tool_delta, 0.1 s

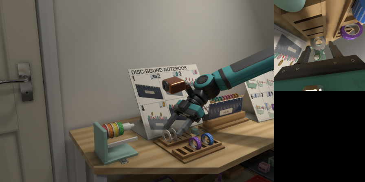R 137 316 722, -65 65 -39, 52 -1 -86, 62. Base. Camera 371, 0 22 97, 100 0 0

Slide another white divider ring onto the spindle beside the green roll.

R509500508500500500500 B500500500
